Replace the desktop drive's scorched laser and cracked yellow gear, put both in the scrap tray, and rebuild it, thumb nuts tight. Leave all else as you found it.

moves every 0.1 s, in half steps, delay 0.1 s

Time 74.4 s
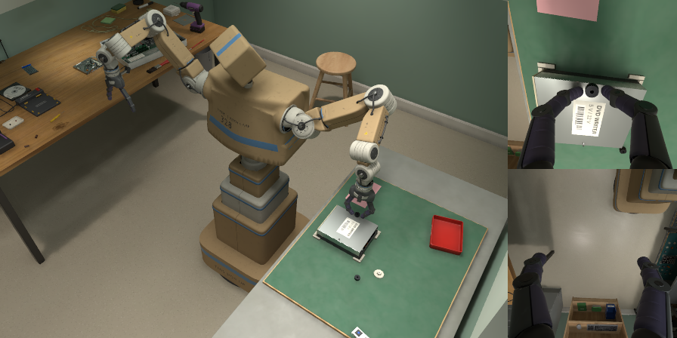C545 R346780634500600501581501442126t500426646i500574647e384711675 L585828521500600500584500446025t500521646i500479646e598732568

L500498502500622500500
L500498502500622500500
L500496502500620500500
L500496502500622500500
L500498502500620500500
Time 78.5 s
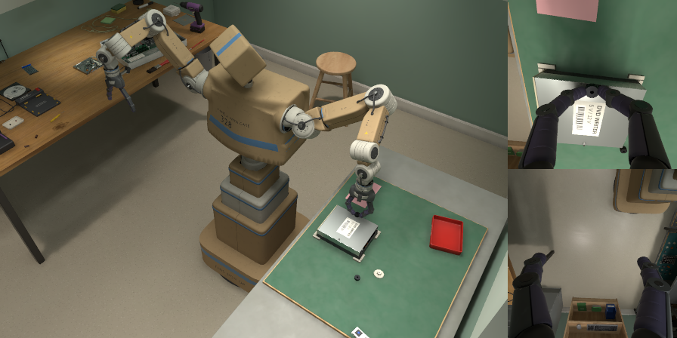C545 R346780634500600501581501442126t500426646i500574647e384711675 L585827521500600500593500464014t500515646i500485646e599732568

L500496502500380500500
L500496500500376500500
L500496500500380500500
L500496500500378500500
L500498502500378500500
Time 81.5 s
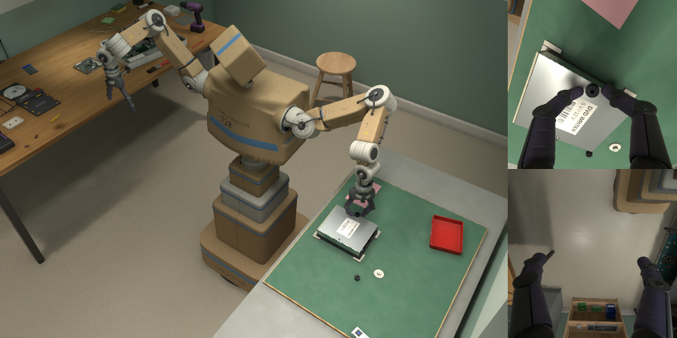C545 R346780634500600501581501442126t500426646i500574647e384711675 L585827521500600500599500485024t500521646i500480647e598732567

L500496502500622500500
L500498502500622502500
L500498502500622502500
L500498502498622500500
L501496504498620500500
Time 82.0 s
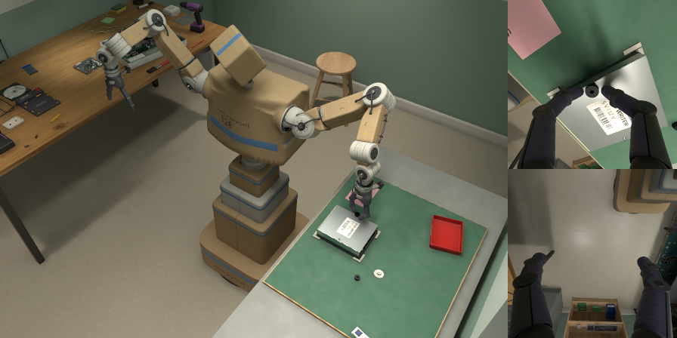C545 R346780634500600501581501442126t500426646i500574647e384711675 L585827521500600501544501410024t500521646i500480647e596729567

L501498504500620500500
L500498502500620500500
L500498502498620500500
L500496502498622500500
L502496502500620500500
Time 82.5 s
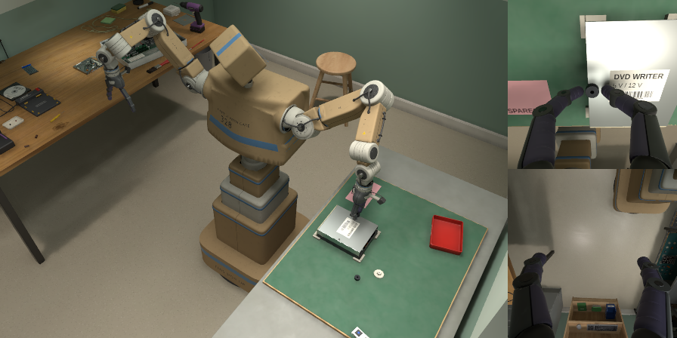C545 R346780634500600501581501442126t500426646i500574647e384711675 L585827521500600500434500425024t500521646i500480647e594726566

L500498502500620500500
L500498502500620500500
L500498502500616500500
L500496502500602500500
L500498502500564502500
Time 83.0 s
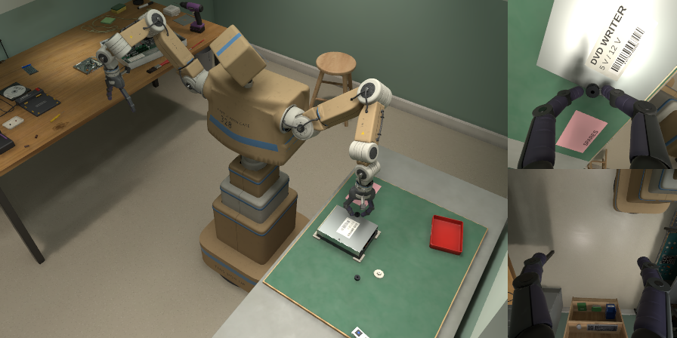C545 R346780634500600501581501442126t500426646i500574647e384711675 L585827521500600500402500520024t500521646i500480647e591723565

L500498502
hold
hold
L500496502498498500500t500495500i500506500
L500496502498490500500
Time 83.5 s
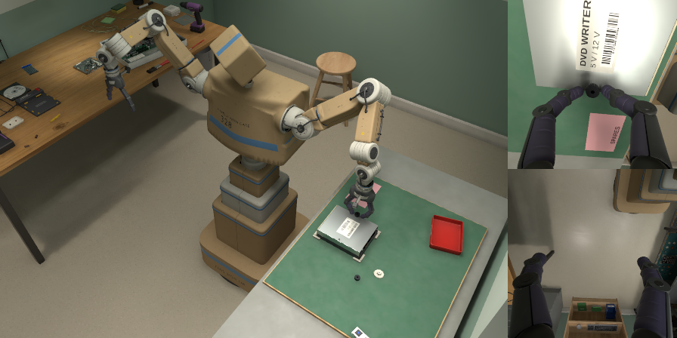C545 R346780634500600501581501442126t500426646i500574647e384711675 L585827521500600501411499546024t500521646i500480647e590722565

L500498502500456500500t500495500
L500498502500418500500t500499500i500506500
L500498502500394500500t500496499i500505498
L500498502500386500500t500492497i500511495
L500498502500380500500t500488495i500516492
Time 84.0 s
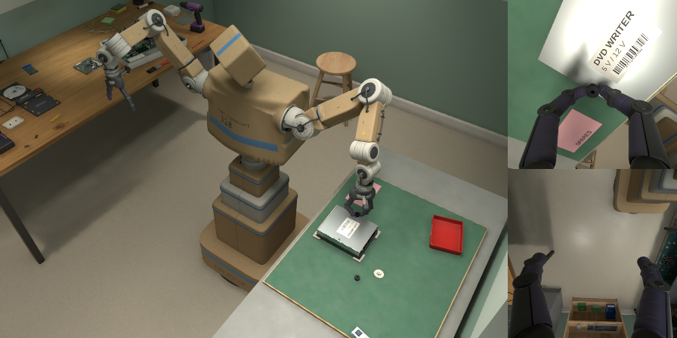C545 R346780634500600501581501442126t500426646i500574647e384711675 L585827521500600500401500489015t500517647i500485647e592724566

L500498502500378500500
L500496502500380500500t500488495i500517493
L500496502502378500500
L500496502502380500500
L500496502500380498500
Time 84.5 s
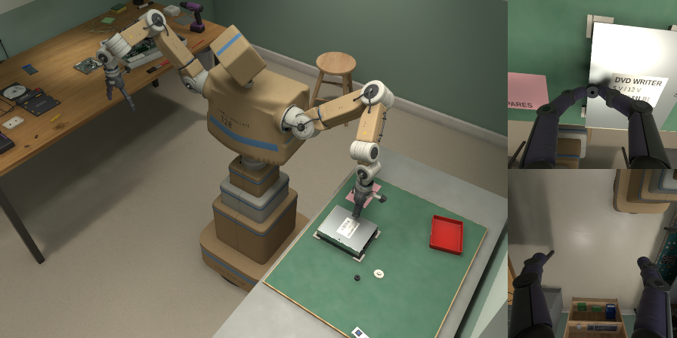C545 R346780634500600501581501442126t500426646i500574647e384711675 L585827521500600500462500408013t500515646i500486646e594726567

L500496502500380498500
L500496502500378500500
L500496502500380500500
L500496502500378500500
L500496502500378500500
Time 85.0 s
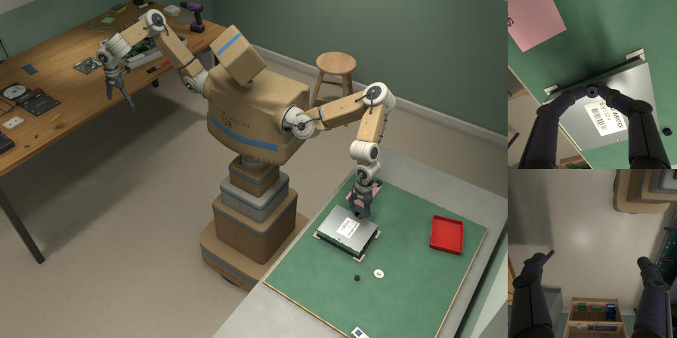C545 R346780634500600501581501442126t500426646i500574647e384711675 L585827521500600500562500422013t500515646i500485646e597729567

L500496502500378500500
L500496500500380500500
L500496500500378500500
L500496502500378500500
L500496502500380500500
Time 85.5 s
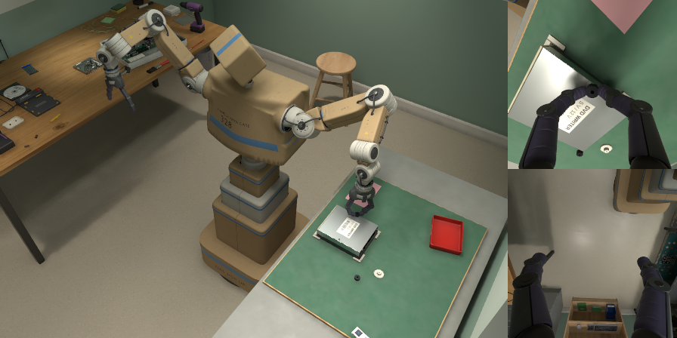C545 R346780634500600501581501442126t500426646i500574647e384711675 L585827521500600500599500517013t500515646i500485646e599732568

L500496502500378500500
L500496500500380500500
L500496502500380500500
L500496502500378500500
L500496502500378500500
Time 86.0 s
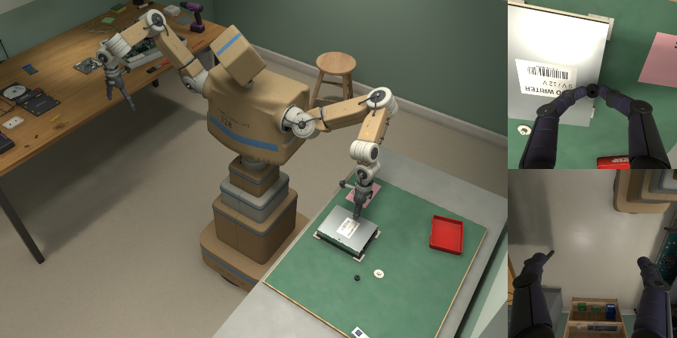C545 R346780634500600501581501442126t500426646i500574647e384711675 L585827521500600500533500594013t500515646i500485646e600735568

L500496502500378500500
L500496502500386500500
L500496502500400500500
L500496502500436500500
L500496502500474500500
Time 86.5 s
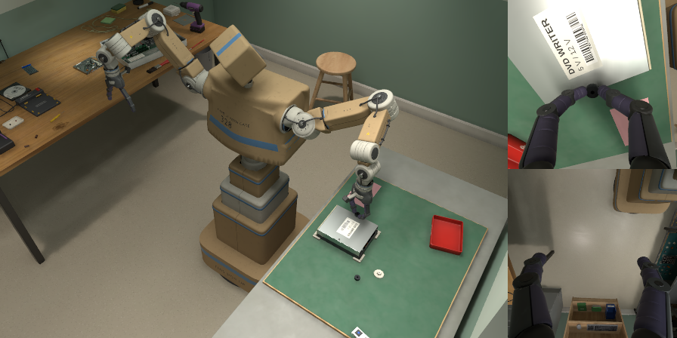C545 R346780634500600501581501442126t500426646i500574647e384711675 L585827521500600500441500580013t500515646i500486646e602737568

hold
hold
L500496502500504500500t500492497i500513495
L500496502500512500500t500497499i500504499
L500498502500542500500t500501500i500499500
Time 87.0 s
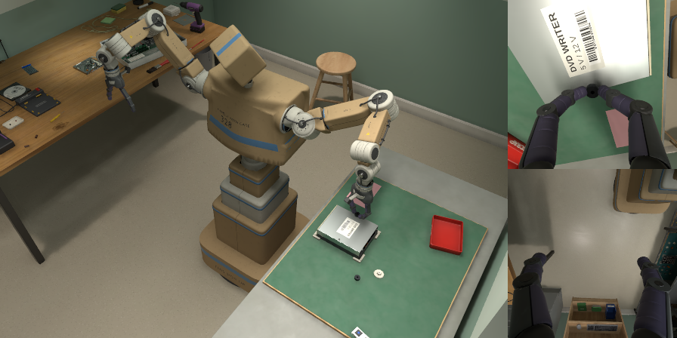C545 R346780634500600501581501442126t500426646i500574647e384711675 L585827521500600500438500578014t500516646i500485646e602738568

L500498502500576500500t500503500i500497500
L501498504500600500500t500504500i500495500
L501496504500610500500
L500496502498616500500
L500498502498616500500
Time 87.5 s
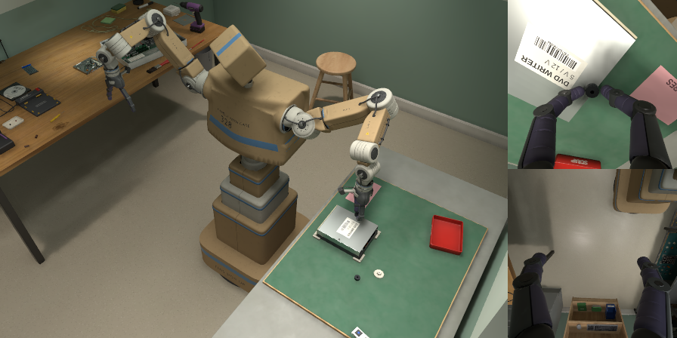C545 R346780634500600501581501442126t500426646i500574647e384711675 L585827521500600500508500600023t500520646i500481647e601736568

L500498502500614500500
L500498502500616500500
L500496500500616500500
L500498502500618500500
L500496502500616500500
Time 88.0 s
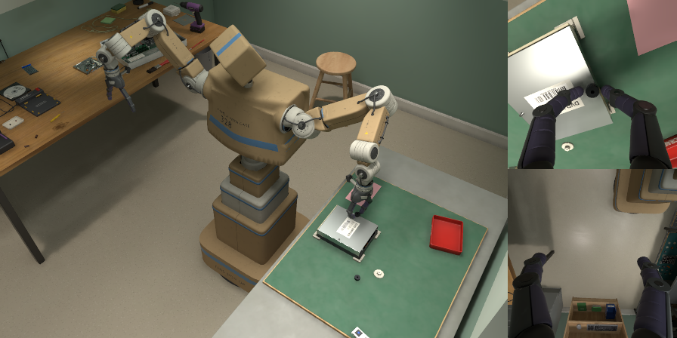C545 R346780634500600501581501442126t500426646i500574647e384711675 L585827521500600500590500544024t500521646i500480647e599733568

L501498504500614500500
L500496502500614500500
L500498502500614500500
L500498502500616500500
L500498502500616500500
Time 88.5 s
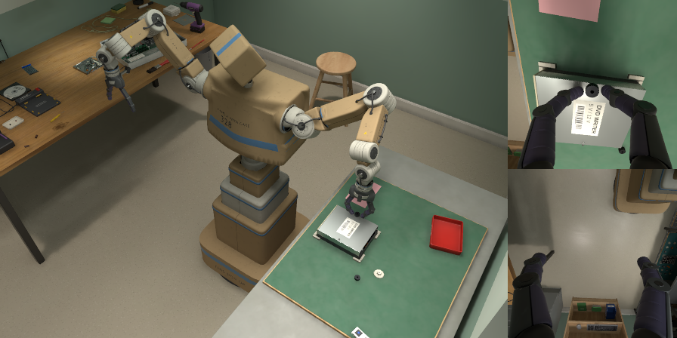C545 R346780634500600501581501442126t500426646i500574647e384711675 L585827521500600500585500448024t500521646i500480647e597730567

L500496502500616500500
L500496502498614500500
L500498502498616500500
L501498504500614500500
L500498502500616500500
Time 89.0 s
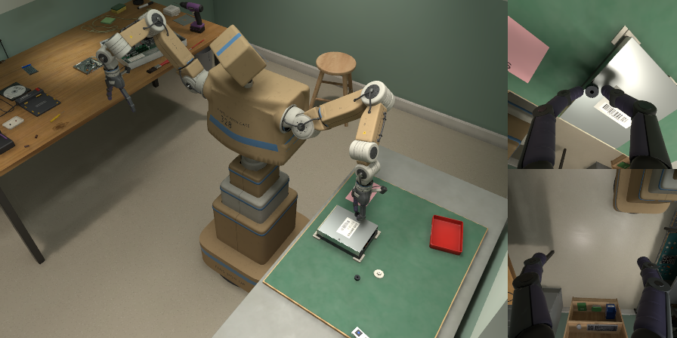C545 R346780634500600501581501442126t500426646i500574647e384711675 L585827521500600500500500400024t500521646i500480647e595727567

L500496502500618500500
L500496502500614500500
L503498504500614500500
L500498502500610502500
L500498502500596500500
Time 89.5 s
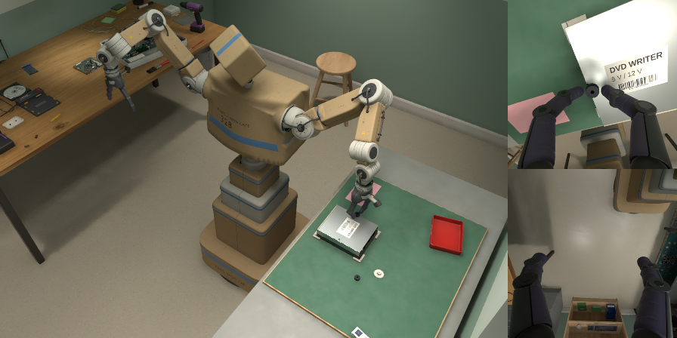C545 R346780634500600501581501442126t500426646i500574647e384711675 L585827521500600500415500447024t500521646i500480647e593725566

L500496502498562500500
L500496502498524500500
hold
hold
L500498502500498500500t500494500i500506500
L500498502500490500500
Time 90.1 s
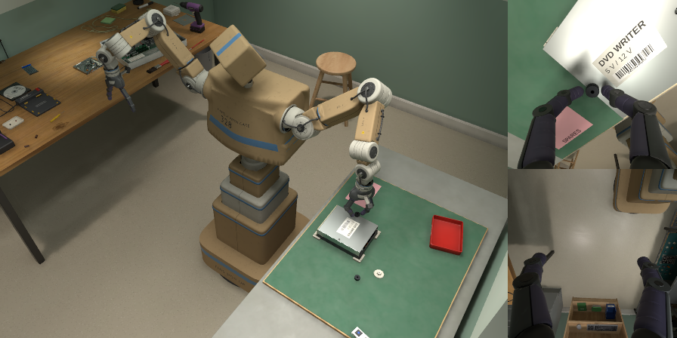C545 R346780634500600501581501442126t500426646i500574647e384711675 L585827521500600500402500481024t500521646i500480647e591723566

L500498502500456500500t500494500i500506500
L500498502500420500500t500498499i500502499
L502498502500394500500t500495498i500508497
L502498502500386500500t500491496i500514494
L500498502500380500500t500488495i500517493
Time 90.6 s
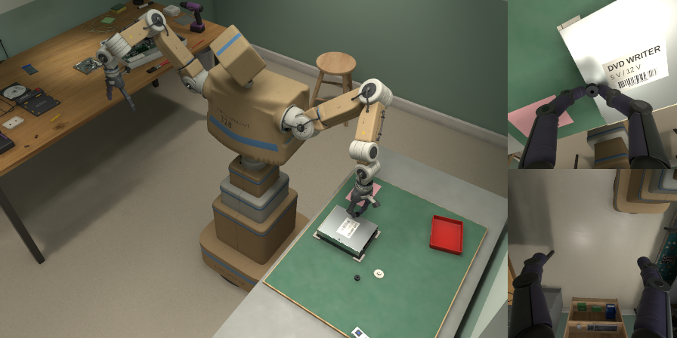C545 R346780634500600501581501442126t500426646i500574647e384711675 L585827521500600500421500438015t500516646i500484647e593725566

L500496502500380500500
L500496502500378500500
L500496502500380500500
L500496502500382500500
L500496502500382500500
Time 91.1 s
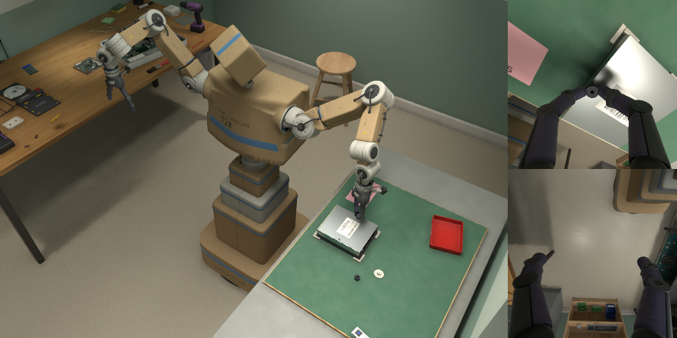C545 R346780634500600501581501442126t500426646i500574647e384711675 L585827521500600500516500401013t500515646i500485646e595727567

L500496502500378500500
L500496502500378500500
L500496502500378500500
L500496502500380500500
L500496502500380500500
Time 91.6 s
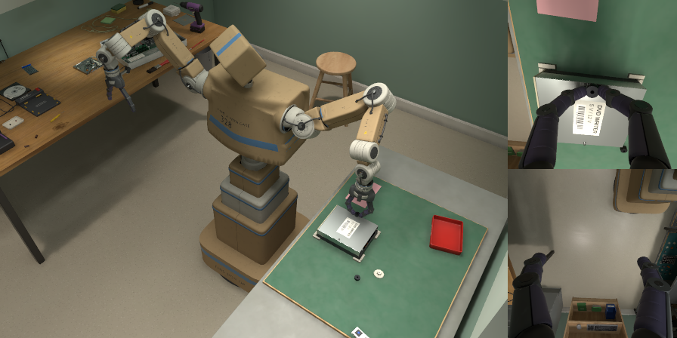C545 R346780634500600501581501442126t500426646i500574647e384711675 L585827521500600500593500464013t500515646i500485646e597730568

L500496502500380500500
L500496502500380500500
L500496502500382500500
L500496502500382500500
L500498502500380500500
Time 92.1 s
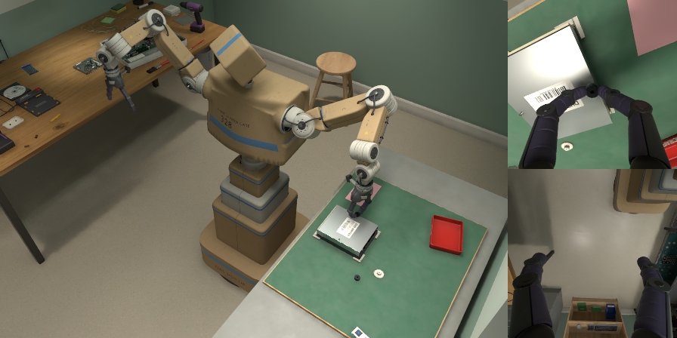C545 R346780634500600501581501442126t500426646i500574647e384711675 L585827521500600500577500563013t500515646i500485646e599733568

L500498502500382500500
L500498502500382500500
L500496502500386500500
L500498502500400500500
L500496502500438500500
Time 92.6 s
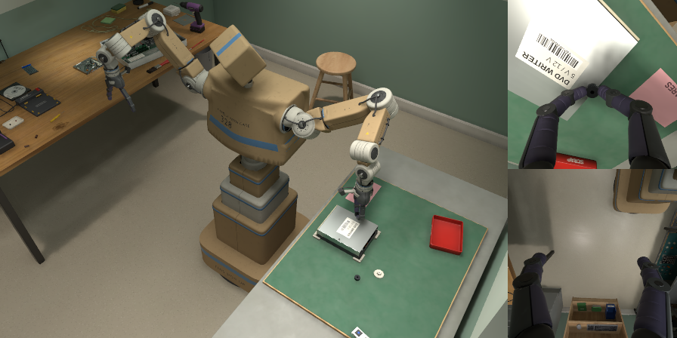C545 R346780634500600501581501442126t500426646i500574647e384711675 L585827521500600500484500599013t500515646i500485646e601736568

L500494502
hold
hold
hold
L500484502
L500472502
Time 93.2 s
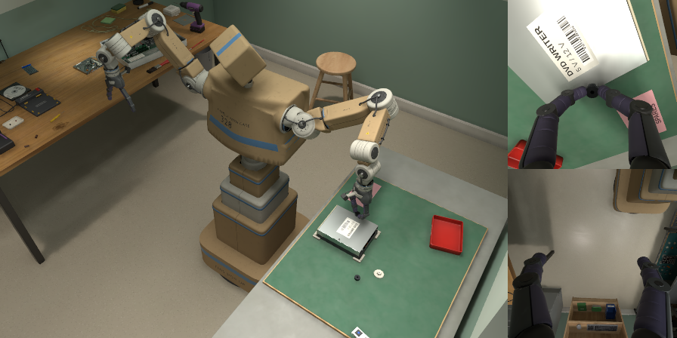C545 R346780634500600501581501442126t500426646i500574647e384711675 L585827521500600501458500591013t500515646i500485646e601736568

L505472505498504500500
L514482508500512500500
L539490515500532500500
L567496523500554500500
L586496529500572500500
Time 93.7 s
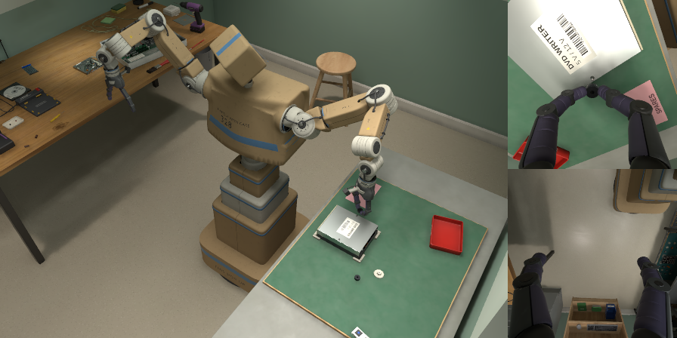C545 R346780634500600501581501442126t500426646i500574647e384711675 L589822522500600500467500594013t500515646i500485646e600734571

L591498531500576500500
L578508527500564500500
L556524520500546498500
L526552510500526498500
L509574505
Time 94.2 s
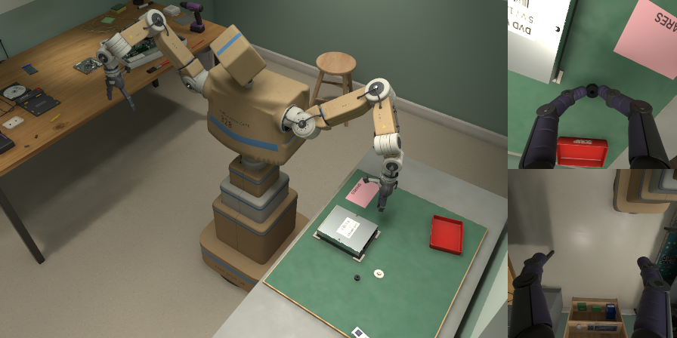C545 R346780635500600501581501442126t500426646i500574647e384711675 L608824528499600500522500598013t500515646i500485646e600732577

L500568502
L500548502
L500526502
L500510502
L498500502
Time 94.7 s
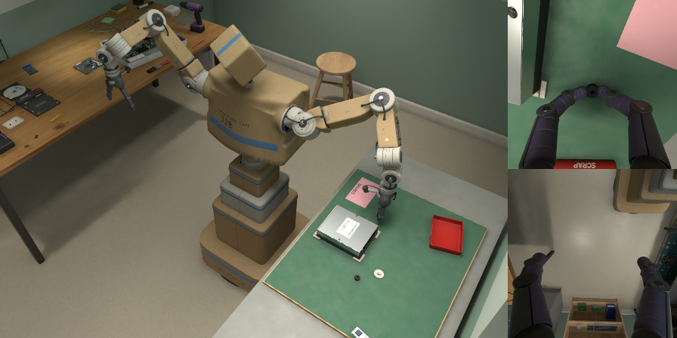C545 R346780634500600501581501442126t500426646i500574647e384711675 L609839528500600500526500596013t500515646i500485646e604740574

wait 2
L500498502
Lt500492497i500512495
Lt500497499i500504499
Lt500501500i500499500
Lt500503500i500497500
Lt500505500i500495500
Lt500507500i500492500
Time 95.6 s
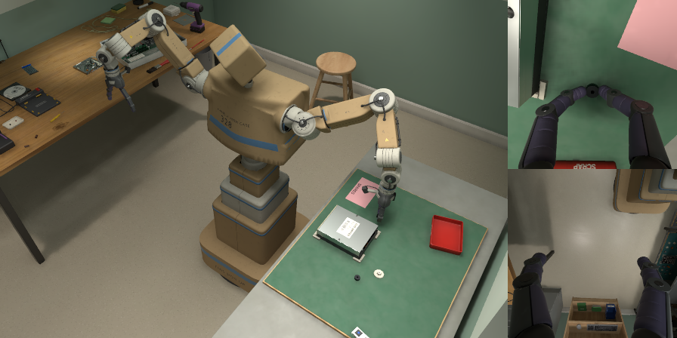C545 R346780634500600501581501442126t500426646i500574647e384711675 L609839528500600500526500597017t500517646i500484646e604740574

Lt500508500i500492500
Lt500507500i500493500
L500494502t500503500i500495500
L500472502t500499500i500498500
L500446502t500494499i500508499
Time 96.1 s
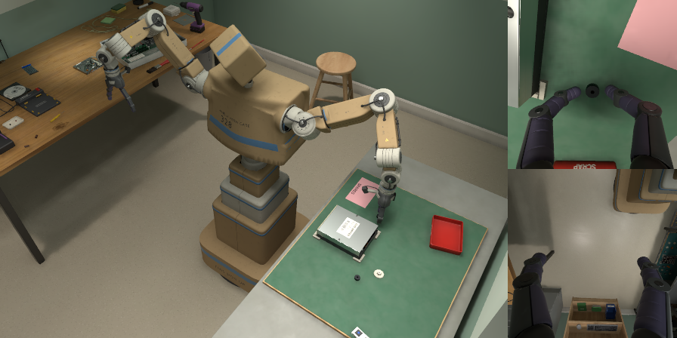C545 R346780634500600501581501442126t500426646i500574647e384711675 L609839528500600500526500597034t500526646i500475646e604740574

L498426502500504500500t500490497i500515496
L494422501500514500500t500498500i500502500
L487446494500536500500t500503501i500496501
L480474489500558502500
L475492486500574502500i500496501
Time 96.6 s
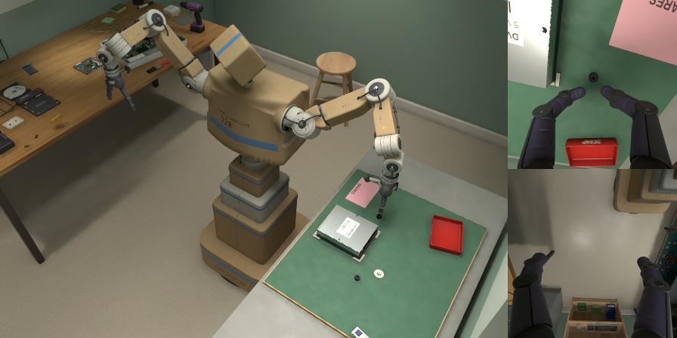C545 R346780635500600501581501442126t500426646i500574647e384711675 L608824528501600500537500593024t500521645i500481645e600731577

L475496484500580500500
L473498485500584500500
L471498485500586500500
L471498485500586500500
L471496483500584500500
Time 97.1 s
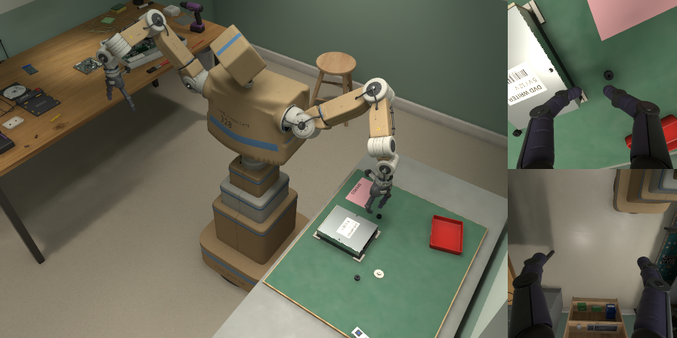C545 R346780634500600501581501442126t500426646i500574647e384711675 L601824523500600500588499547030t500523646i500477646e597728573

L471498485500584502500
L473498485500584502500
L473498485498584500500
L473496485498584500500
L471496485500586500500
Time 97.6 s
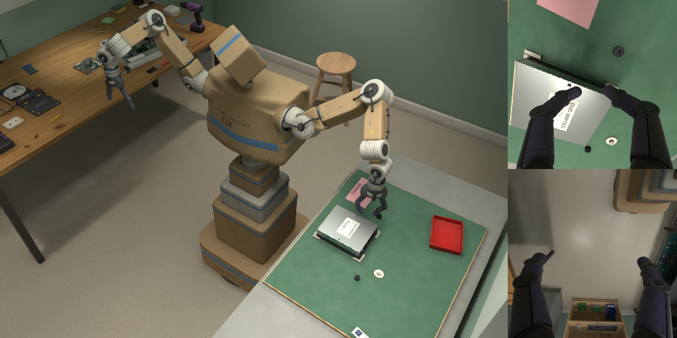C545 R346780634500600501581501442126t500426646i500574647e384711675 L594824519500600500597500474030t500523646i500477646e594726567

L473498485500584500500
L471498483500584500500
L471498483498584502500
L473496485500584502500
L473496485500586500500
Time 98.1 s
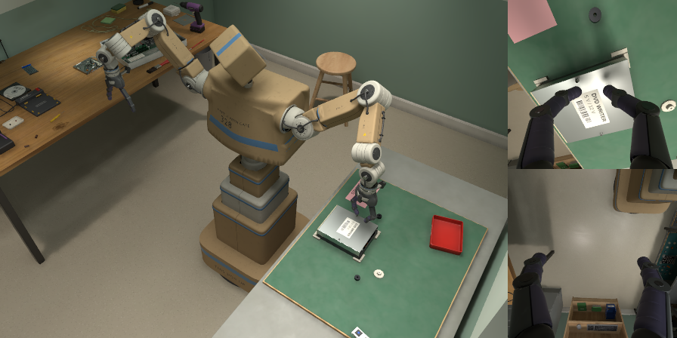C545 R346780634500600501581501442126t500426646i500574647e384711675 L586824514500600500553500415030t500523646i500477646e590724562

L473496485498586500500
L471498485498584500500
L473498485500582500500e491502481
L473498485500582500500e501512482
L477498486500574502500
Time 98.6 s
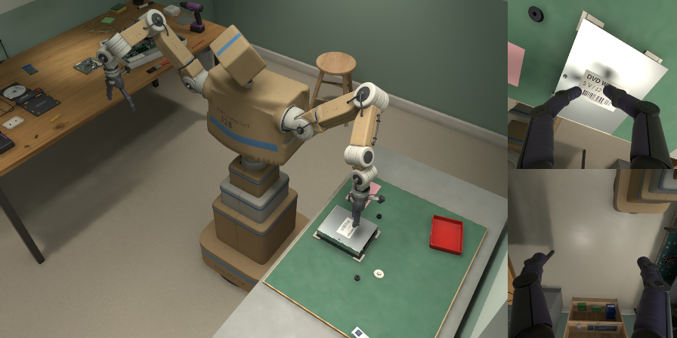C545 R346780634500600501581501442126t500426646i500574647e384711675 L580824510500600500488500401030t500523646i500477646e587722557

L480498489498560502500
L487500494498536500500
L496500499500516500500
L500498502500504500500
hold
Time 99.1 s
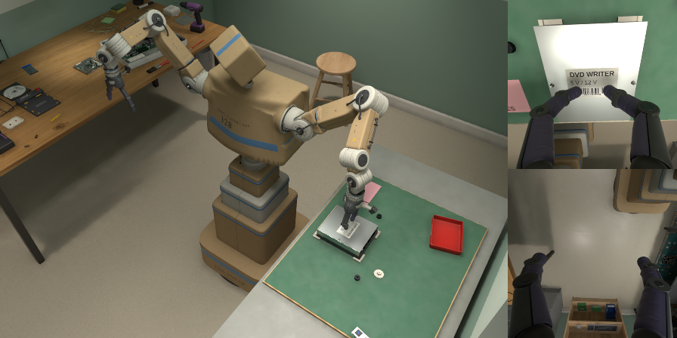C545 R346780634500600501581501442126t500426646i500574647e384711675 L575824507500600500440500420030t500523646i500477646e586723554

hold
L500498502
hold
Lt500512503i500488503
Lt500538502i500461502
Lt500560492i500436491
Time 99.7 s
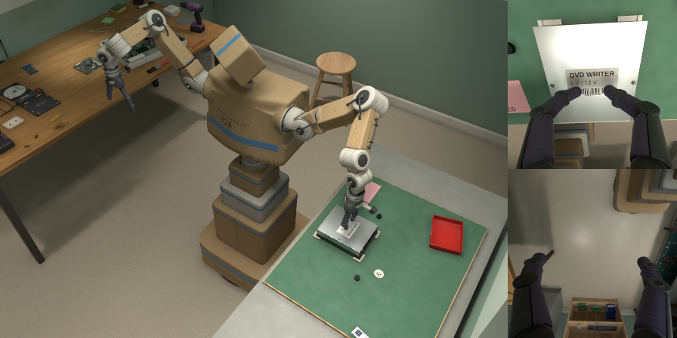C545 R346780634500600501581501442126t500426646i500574647e384711675 L575824507500600500440500420034t500526647i500475647e586723554

Lt500562479i500440484
Lt500541479
Lt500520486i500477485
hold
hold
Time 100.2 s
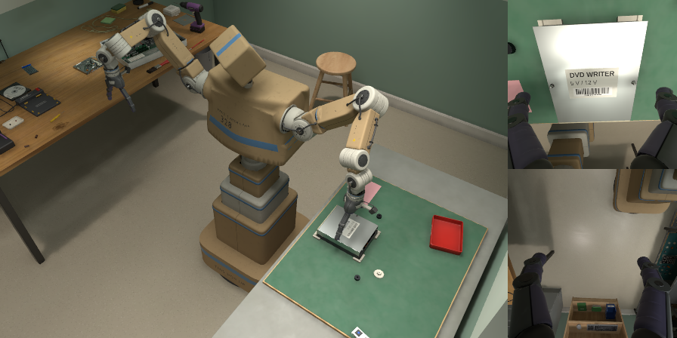C545 R346780634500600501581501442126t500426646i500574647e384711675 L575824507500600500440500420126t500595633i500405634e586723554

hold
L500522502t500496503i500506503
L500544502
L499548504t500495504i500505503
L501538504t500498502i500501500
